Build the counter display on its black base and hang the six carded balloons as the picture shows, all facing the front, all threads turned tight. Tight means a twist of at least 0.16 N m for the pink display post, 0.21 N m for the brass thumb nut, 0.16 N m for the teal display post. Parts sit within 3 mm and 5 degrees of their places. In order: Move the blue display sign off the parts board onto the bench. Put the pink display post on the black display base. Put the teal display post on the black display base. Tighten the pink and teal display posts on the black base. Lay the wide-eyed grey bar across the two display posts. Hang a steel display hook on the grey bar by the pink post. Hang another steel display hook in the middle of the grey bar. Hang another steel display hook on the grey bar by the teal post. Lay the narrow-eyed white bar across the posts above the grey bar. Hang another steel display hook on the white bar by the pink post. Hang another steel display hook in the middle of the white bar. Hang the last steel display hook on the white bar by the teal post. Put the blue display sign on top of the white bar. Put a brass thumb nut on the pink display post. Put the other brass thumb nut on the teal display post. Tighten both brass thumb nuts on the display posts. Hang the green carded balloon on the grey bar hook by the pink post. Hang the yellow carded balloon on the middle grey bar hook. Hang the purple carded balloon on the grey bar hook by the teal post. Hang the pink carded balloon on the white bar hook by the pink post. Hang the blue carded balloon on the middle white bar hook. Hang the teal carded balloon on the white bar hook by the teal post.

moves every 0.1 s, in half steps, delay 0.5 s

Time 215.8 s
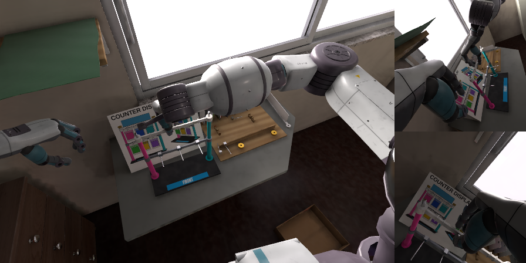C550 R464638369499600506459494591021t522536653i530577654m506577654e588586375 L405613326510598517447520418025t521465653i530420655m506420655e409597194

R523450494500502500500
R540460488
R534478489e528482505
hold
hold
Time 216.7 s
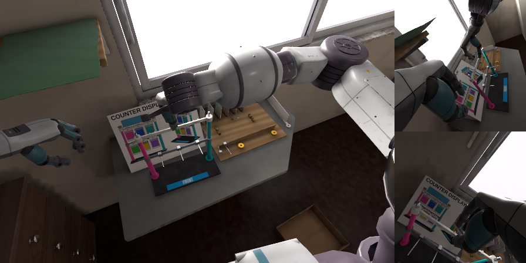C550 R470628367498600506460493591020t522538653i530578655m506578654e593581376 L406613326510598517447520418025t521465653i530420655m506420655e409598194

Rt499488502i499515503m500492495
R500500500t499470503i496532503m501478472
Rt500459500i494539499m502478453
Rt501461496i493535495m502485452
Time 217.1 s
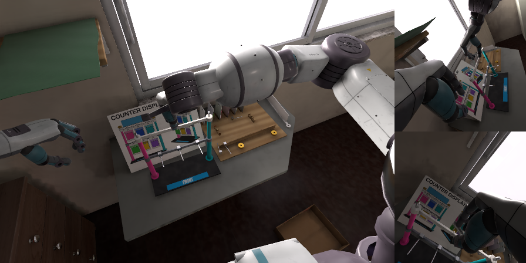C550 R470629367499600506460494591020t522538653i530578655m506578654e593581375 L405613326510598517447520418025t521465653i530420655m506420655e409598194

Rt501475495i497521495m501497471
Rt500488497i498510497m501500485
Ri499503499m500501493
hold
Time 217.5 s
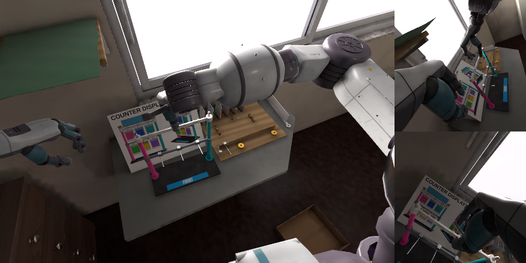C550 R470628367499600506460494591043t521518656i527602658m507561637e593581376 L405613326510598517447520418025t521465653i530420655m506420655e409598194

hold
R517500486t500503501i500496501
R537500473t500507501i500493502
R563502457t500510501i500491501
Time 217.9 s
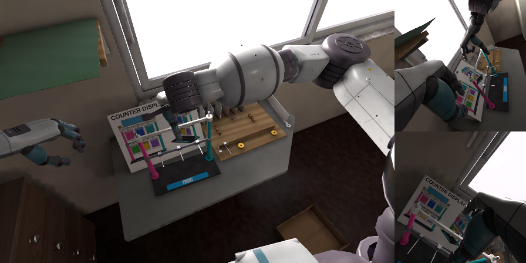C550 R470628367499600506460494591085t521486652i522629653m508554596e593581375 L405613326510598517447520418025t521465653i530420655m506420655e409598194

R582506450500502500500t500511501i500490501e554500512
R593518449t500510500i500490500e561504512
R596530457499502498500t500510500i500490500e563510511
R594544471496502498500t500511500i500490500e571522512
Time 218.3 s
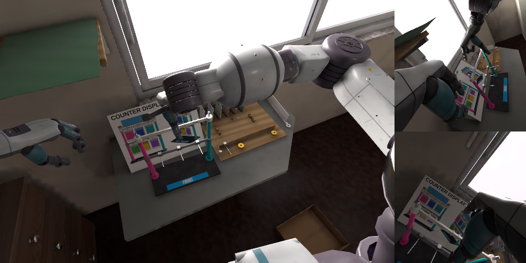C550 R472628365499600506460494591083t521488652i522627653m508554593e595581376 L405613326510598517447520418025t521465653i530420655m506420655e409598194

R591556485t500511500i500489500e572528510
R588564501498502497500t500511500i500489500
R581574513499504498500t500510500i500489500
R572578524t500509500i500489500
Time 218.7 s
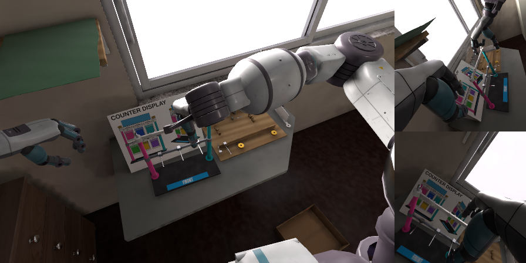C550 R489631356498600507460493592063t521501653i522614655m508554593e608582379 L405613326510598518447520418025t521465653i530420655m506420655e409597194

R564582534499502498500t500509500i500489500e574546498
R555582545499502498500t500509500i501489500e572542495
R546584551499502498500t500509500i501489500e569544495
R538584556t500510500i500495500e563546494
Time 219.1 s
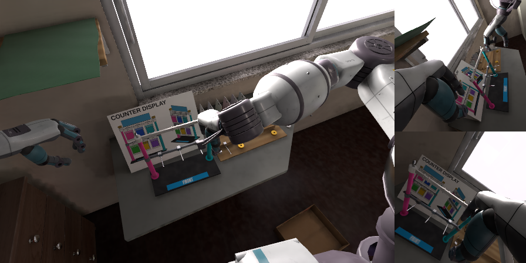C550 R507642354498600506462494592043t521514653i522601655m508554593e623590380 L405613326510598517447520418025t521465653i530420655m506420655e409598194

R533584562500502500500t500509500i500495500e557548491
R525580570t500502499i500496499e548544489
R518578573498502501500t501508498i502488498m500500497e537538490
R510576575498502501500t500501500i500499500m501500500e526536492
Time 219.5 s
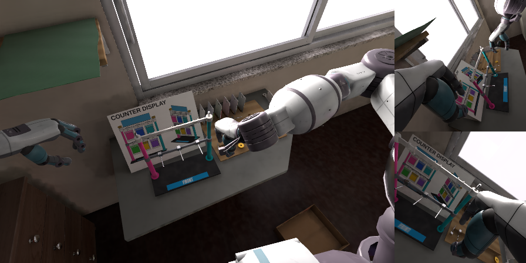C550 R519659361498600505463494593026t521525653i522588655m508554593e638599380 L405613326510598517447520418025t521465653i530420655m506420655e409597194

R505574579t500504500i500498500m501500500e517534493
R498570583501502502500t501511497i501491497m500500498e508534494
R493566582t500500501i500502501m499500501e498530497
R491552569501502502500
